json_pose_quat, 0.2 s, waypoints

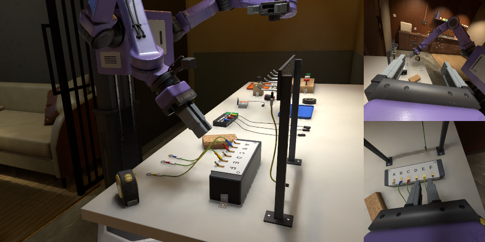R 591 -443 136, 65 8 -75, 12 -99 0, 18. L 564 94 425, -17 -98 -7, -99 17 2, 94. Camera 897 -1021 354, -51 81 -29, 85 52 -4
{"right": {"position": [0.591, -0.443, 0.136], "rotation": [0.022, -0.935, -0.055, -0.350], "gripper": 0.018}, "left": {"position": [0.564, 0.094, 0.425], "rotation": [0.527, 0.477, -0.554, 0.433], "gripper": 0.094}}

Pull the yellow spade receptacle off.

{"right": {"position": [0.597, -0.441, 0.120], "rotation": [0.022, -0.935, -0.056, -0.349]}}
